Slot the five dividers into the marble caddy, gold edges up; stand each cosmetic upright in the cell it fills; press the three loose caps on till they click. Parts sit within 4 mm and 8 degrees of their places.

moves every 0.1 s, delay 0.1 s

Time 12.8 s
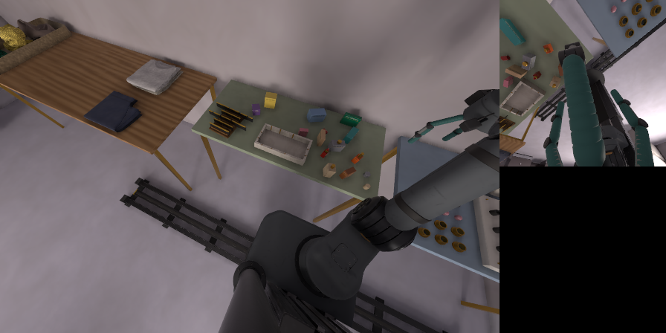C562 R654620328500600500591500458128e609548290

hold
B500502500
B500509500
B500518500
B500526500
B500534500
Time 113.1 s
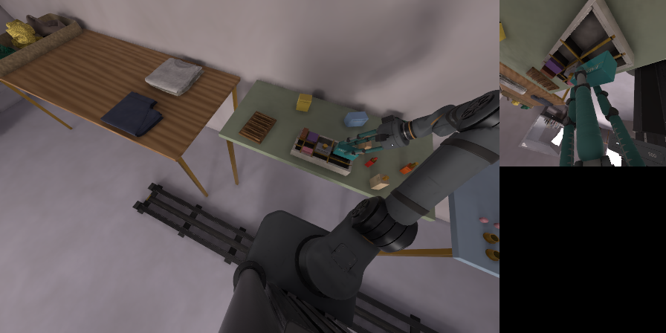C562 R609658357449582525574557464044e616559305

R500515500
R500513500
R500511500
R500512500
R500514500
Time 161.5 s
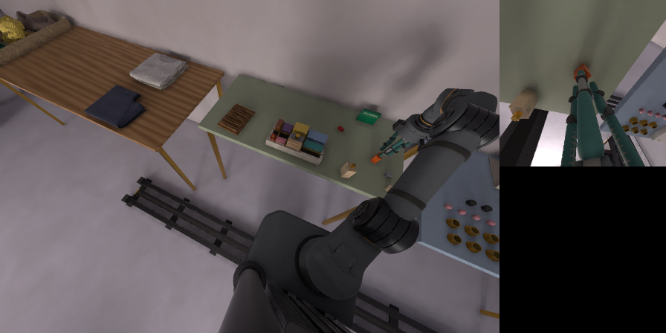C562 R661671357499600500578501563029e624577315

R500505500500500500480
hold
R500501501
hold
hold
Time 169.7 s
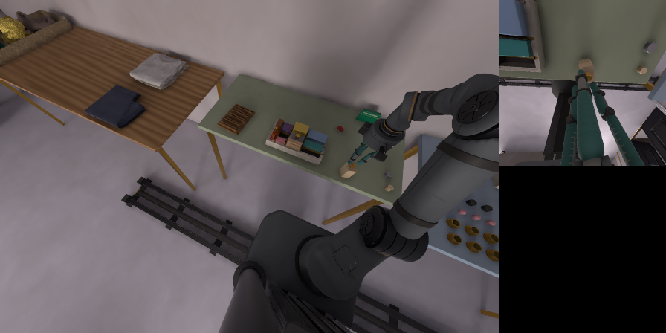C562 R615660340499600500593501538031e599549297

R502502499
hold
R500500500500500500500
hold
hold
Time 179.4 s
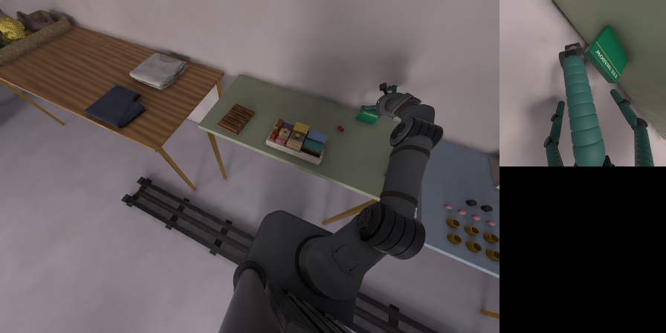C562 R672661428534561572475580445126e619599326

hold
hold
hold
R499501501
hold
R500500501
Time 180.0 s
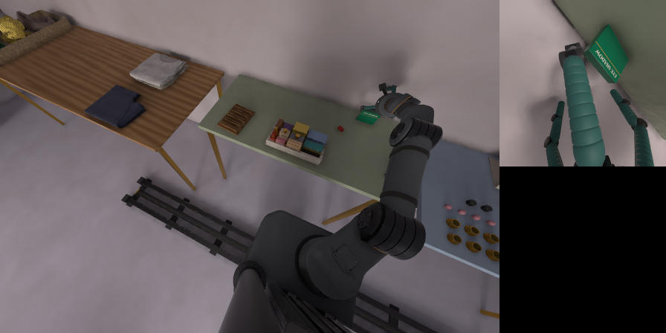C562 R671661429534560572475580445126e619599326

hold
hold
R501503499500501500500
R502506499500502500500
R501510499
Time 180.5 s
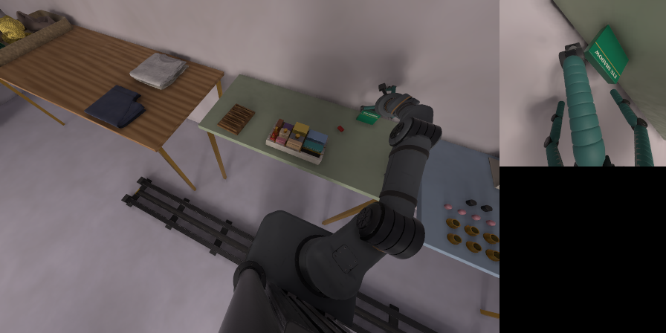C562 R672662429534560572474580445126e619599326

R500513499
R500513500
R501511500
R500509500
R500504500500500500479
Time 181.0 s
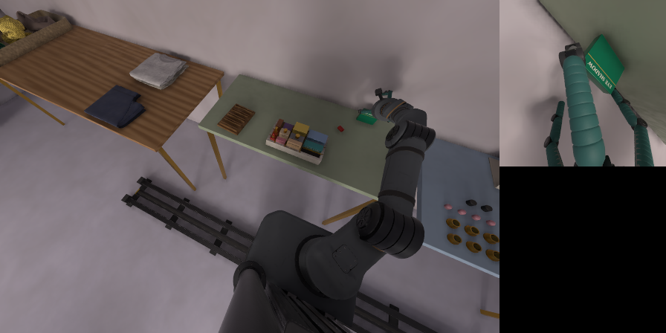C562 R672669428535561571474580445126e619603327

R500502500
hold
hold
hold
hold
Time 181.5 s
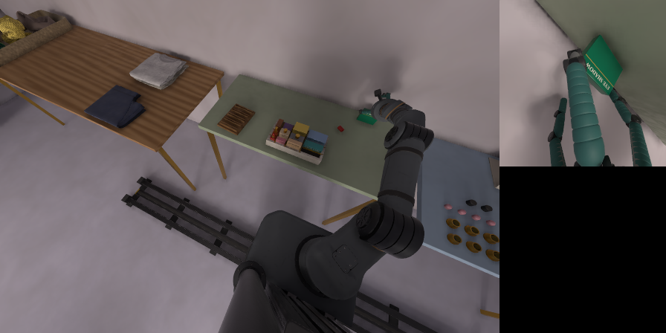C562 R672669428535561571474580445111e619604327

hold
hold
R500500500500500500504
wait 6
R498490497500499500500
R494482493499496501500
R484480482497489501500
R473485472496482501500
R465490465496476502500
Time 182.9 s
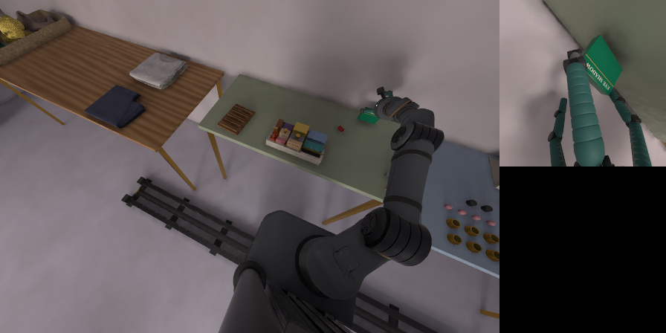C563 R669664424530562572478578442111e621599321

R459494461497473502500
R457497460498472502500
R457498460499471502500
R457499459501471502500
R458501459502472503500
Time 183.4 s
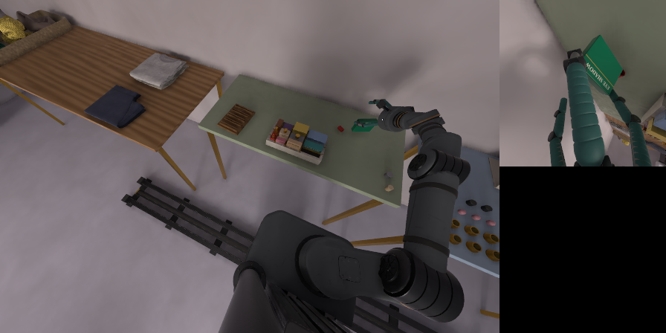C562 R648661404495566575507575434111e624601298

R459503459503472503500
R461505461503473503500
R469508470503479503500
R478511479502485502500
R488509489501492501500
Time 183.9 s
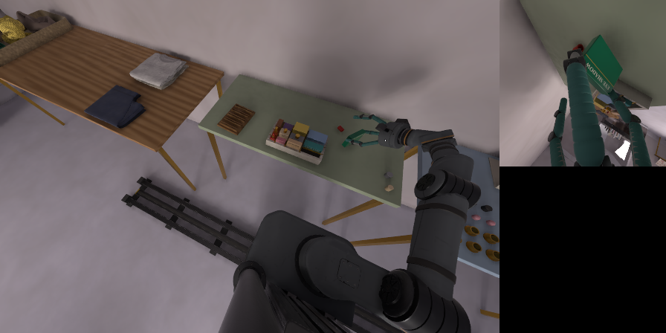C562 R628663384460561568532579448111e626605286

hold
hold
hold
hold
R500502499500499500500
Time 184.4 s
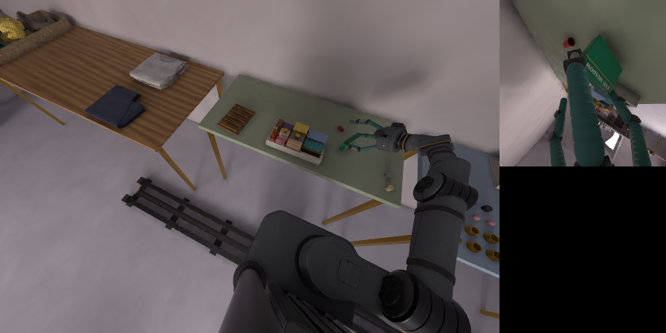C562 R625665381454560565535580451111e626607285

R500506499
R500508500
R501507500
R501504499
hold
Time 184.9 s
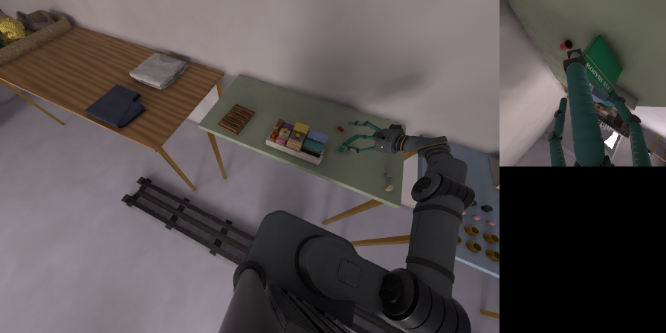C562 R625669381454560565535580451111e627608285

R500500500
hold
R500500500500500500510
R500500500500500500509
hold
hold
